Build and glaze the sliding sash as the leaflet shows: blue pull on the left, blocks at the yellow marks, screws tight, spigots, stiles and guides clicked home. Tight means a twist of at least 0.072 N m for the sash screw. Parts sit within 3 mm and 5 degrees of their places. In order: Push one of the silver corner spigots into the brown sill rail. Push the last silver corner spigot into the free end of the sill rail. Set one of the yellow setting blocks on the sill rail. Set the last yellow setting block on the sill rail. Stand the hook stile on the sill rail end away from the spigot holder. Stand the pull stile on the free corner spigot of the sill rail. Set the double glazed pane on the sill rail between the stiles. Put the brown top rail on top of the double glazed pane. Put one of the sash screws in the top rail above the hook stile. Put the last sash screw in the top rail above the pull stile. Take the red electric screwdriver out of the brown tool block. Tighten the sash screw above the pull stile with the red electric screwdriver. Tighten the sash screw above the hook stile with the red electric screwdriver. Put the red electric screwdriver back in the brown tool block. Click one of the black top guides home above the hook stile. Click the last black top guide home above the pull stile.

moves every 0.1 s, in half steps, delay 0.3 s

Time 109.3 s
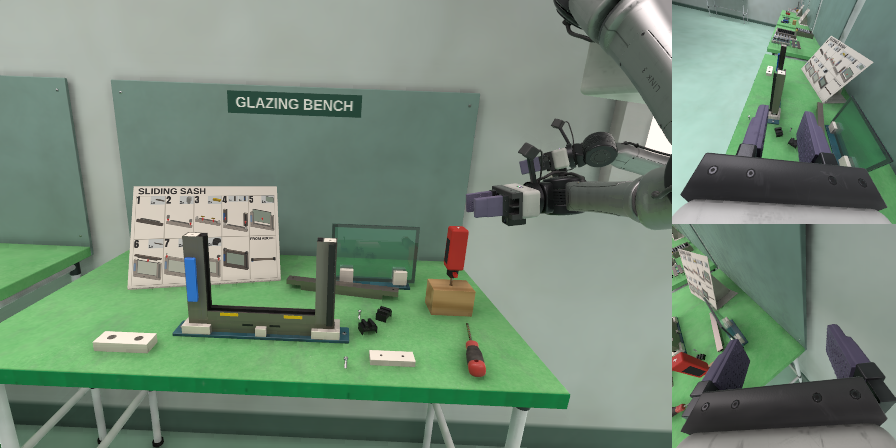C516 R644523515424534555559500581094e756521466 L570535422401515502502501600037e611508342

L493500513500500497500
L484502529499500493500
L469506557500500486500
L458508577499500482500
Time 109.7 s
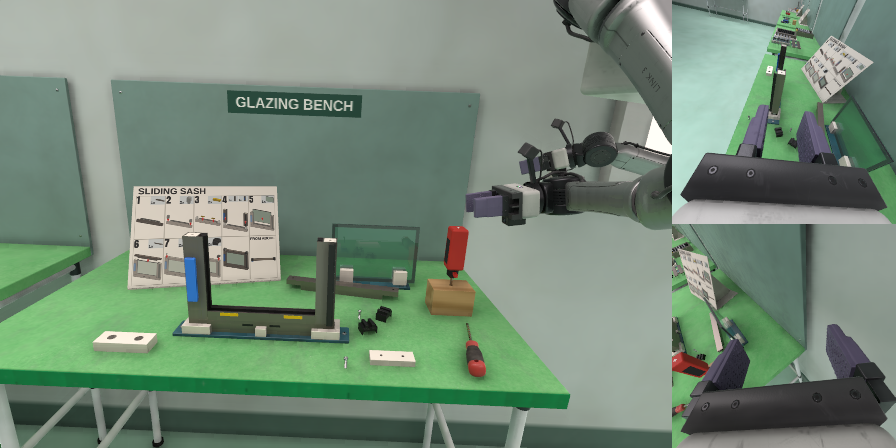C516 R644523515424534555559500581094e756521466 L570535422401516502502501600037e611508342

L450512593499500479500e479562582
L447516598500500477500e473562593
L446520600502500476500e470558599
L447524598500500475500
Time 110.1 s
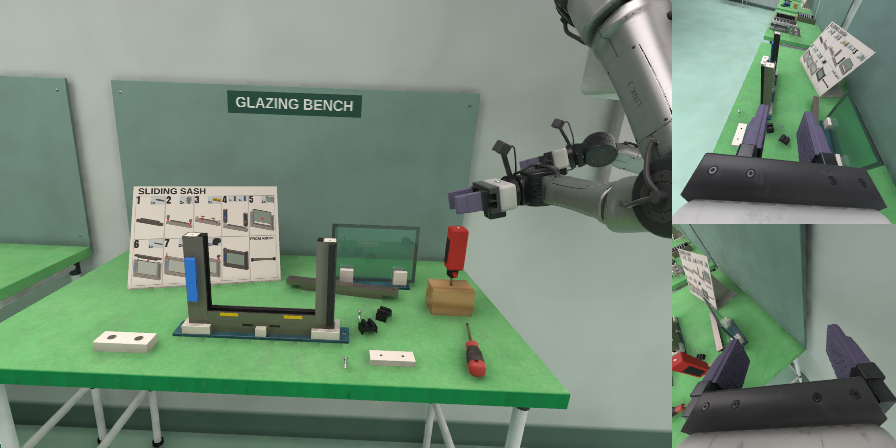C516 R644523515424534555559500581094e756521466 L563537434403525502502501600037e610515350

L449528597499500476500
L449532597499502476500
L450536595499502476500
L449538594499500476500
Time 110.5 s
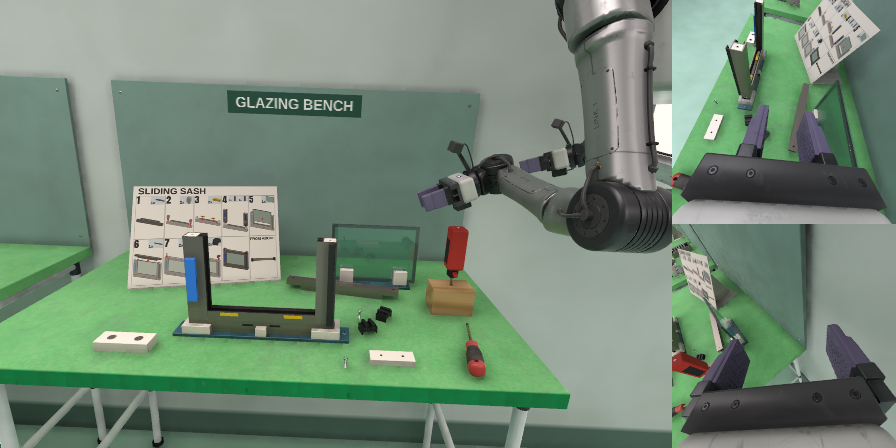C516 R644523515424534555559500581094e756521466 L552541454409541501502500600037e604527370

L450542593499500476500
L452544591502500476500
L456546587502500476500
L460544580499500479500
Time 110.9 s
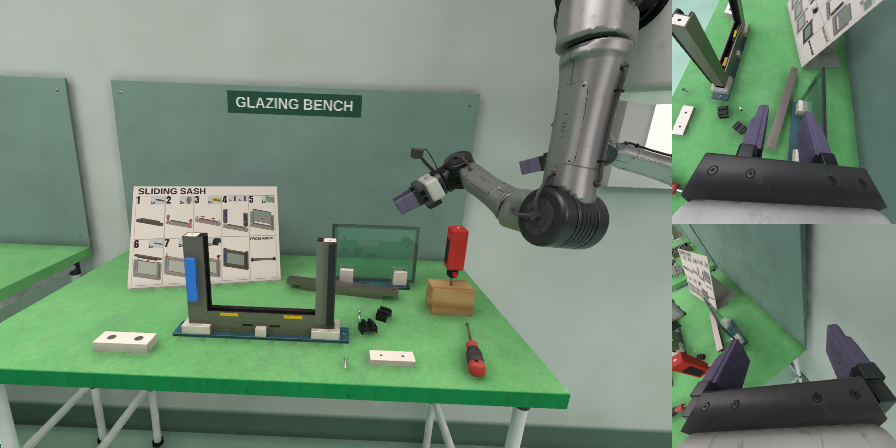C516 R644523515424534555559500581094e756521466 L540550476418558501502501600037e596534397

L469536560499502484500
L481524538500502489500
L493512515
L499504504
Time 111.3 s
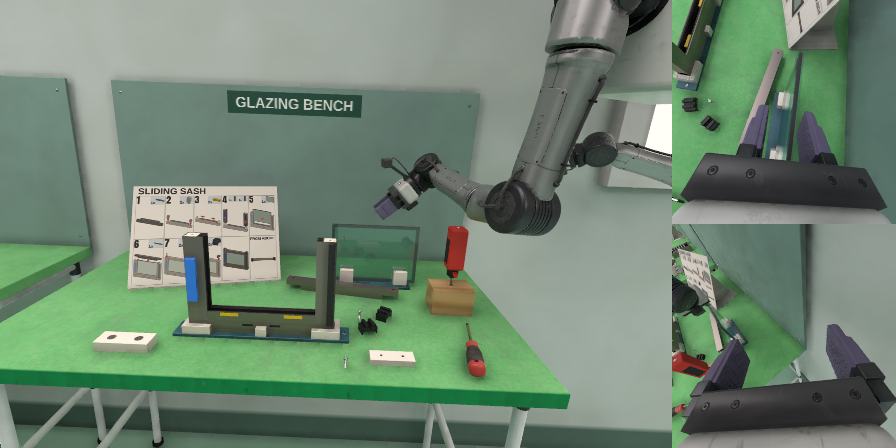C516 R644523515424534555559500581094e756521466 L532558492427568501502501600037e591534412

hold
hold
hold
L500506500
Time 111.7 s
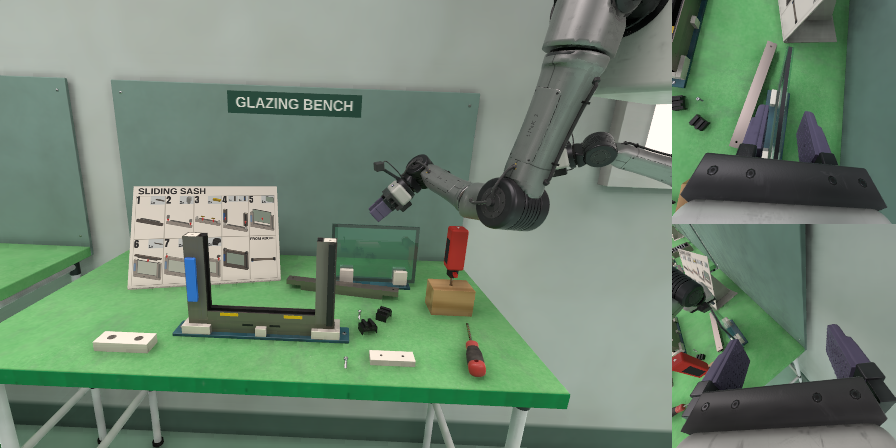C516 R644523515424534555559500581094e756521466 L530560495430571502502500600037e589533417

L500514500
L499526499
L499534499
L499540499
L500538500500498500500
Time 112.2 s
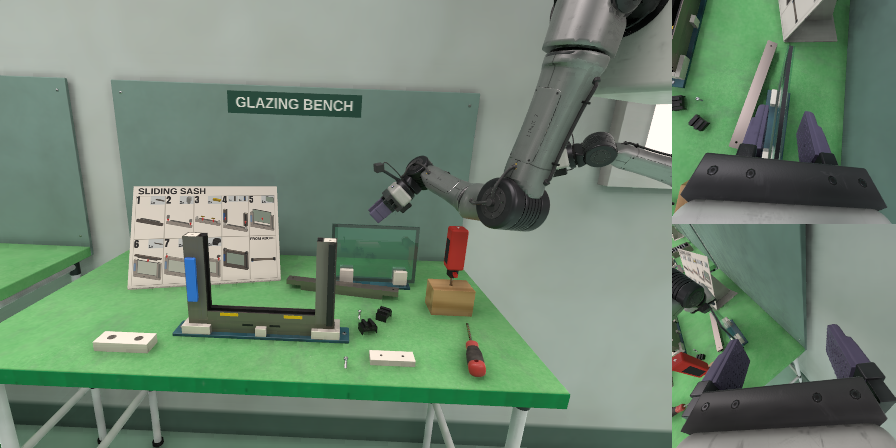C516 R644523515424534555559500581094e756521466 L530561495429571502502500600037e589533417

L500530500
L500518503
L499508501
L500502500
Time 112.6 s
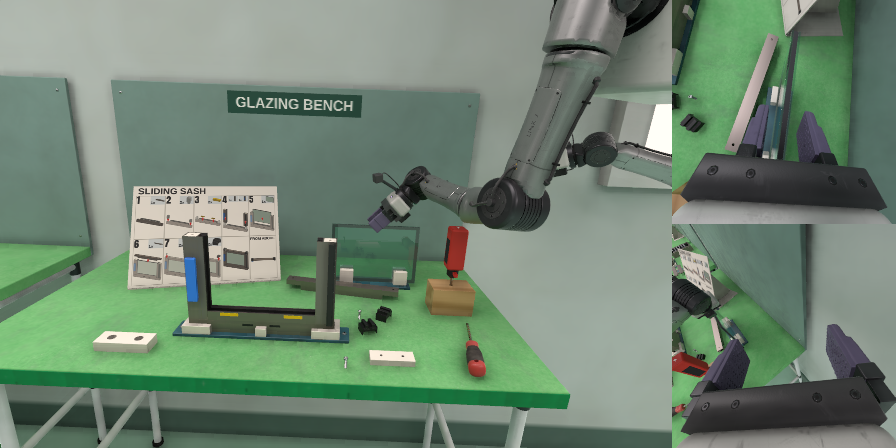C516 R644523515424534555559500581094e756521466 L530569494429571501502501600037e589533417

hold
L499502499501500501463
L500502500
hold
hold
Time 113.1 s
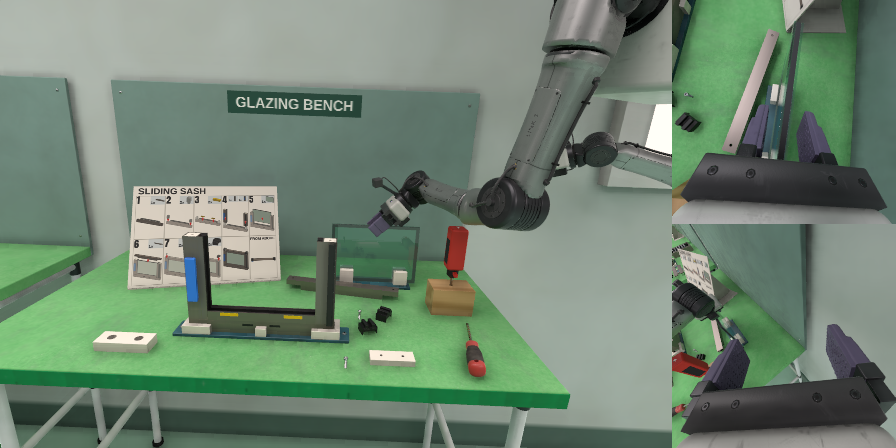C516 R644523515424534555559500581094e756521466 L530571495430571501502500600037e589533417

hold
hold
hold
hold
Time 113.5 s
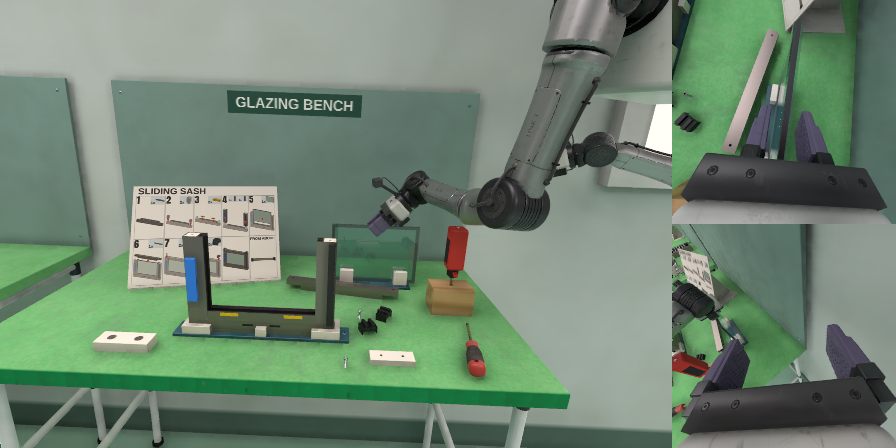C516 R644523515424534555559500581094e756521466 L530571495429571501502500600027e589533417

L500500500
L500494500
L500484500
L500466500
L499448501500500500500
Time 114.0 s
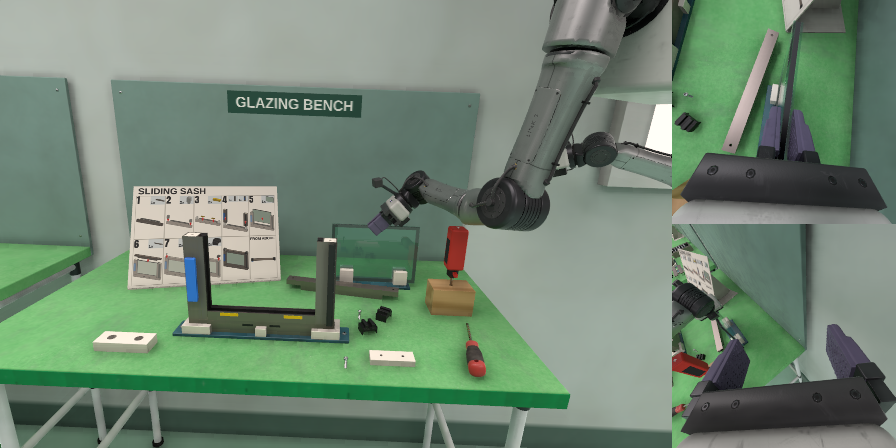C516 R644523515424534555559500581094e756521466 L530571495430571501502500600012e589533417

L499438501
L499438501
L499454501
L499472501e504500504
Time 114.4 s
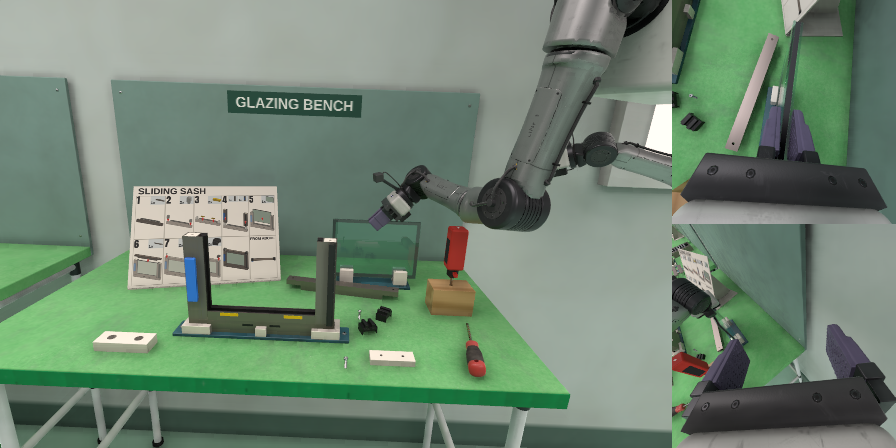C516 R644523515424534555559500581094e756521466 L530566494430571501502500600012e589533416

L499486501
hold
hold
L500496500
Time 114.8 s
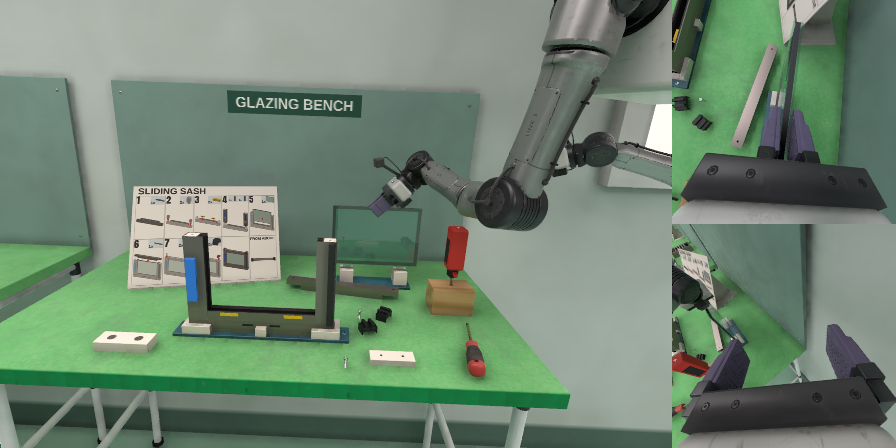C516 R644523515424534555559500581094e756521466 L530557494429571501502500600012e588533417

L500494500
L496484496
L490468490
L479442481
L471418473
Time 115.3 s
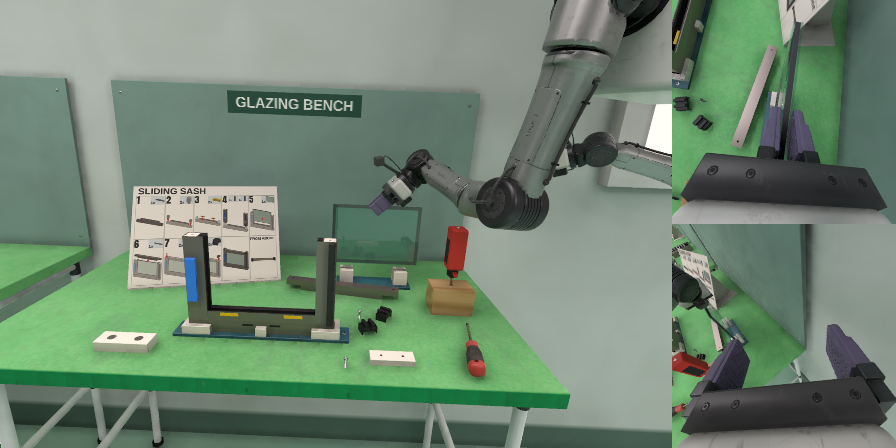C516 R644523515424534555559500581094e756521466 L530556495429571501502500600012e589533417

L462406464
L455404457
L448410450e461492482
L444414445e458490480
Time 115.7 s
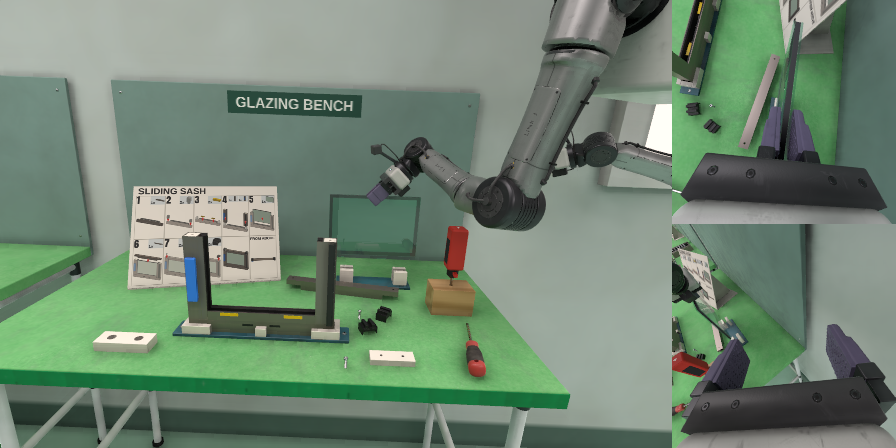C516 R644523515424534555559500581094e756521466 L527546491430571501502500600012e585533415

L439424440500500503500e454488475
L435430435e451484469
L430442431e453482462
L428448428e454480458
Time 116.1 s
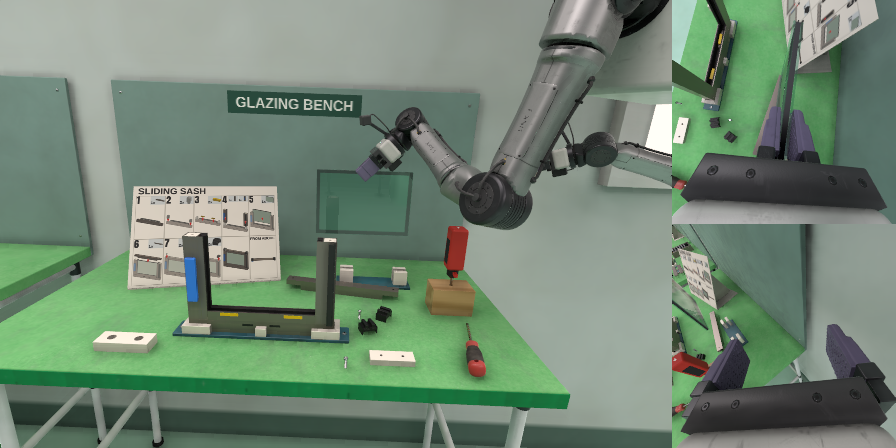C516 R644523515424534555559500581094e756521466 L517528481430571501502500600012e577531412

L425460425e458482454
L422466422e463480453
L424474421e468480450
L422480420e473478449
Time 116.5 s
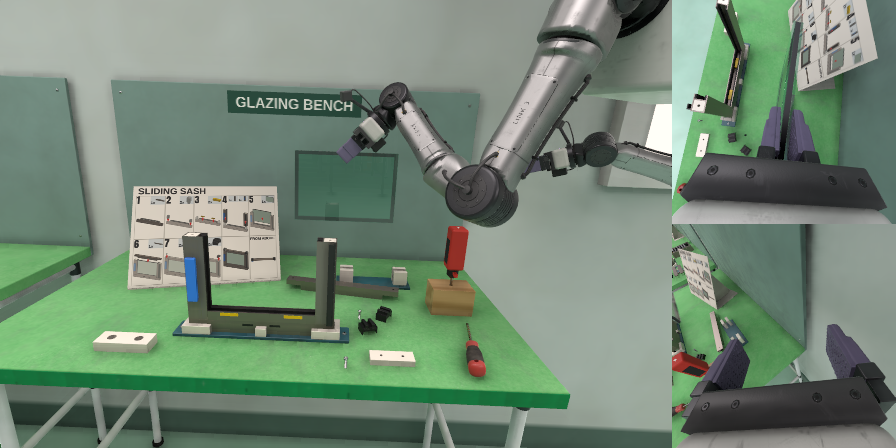C516 R644523515424534555559500581094e756521466 L502516465430571502502500600012e565526402

L421488421e474478450
L421492421e477478453
L422496420e480480456
L422498420e482478459
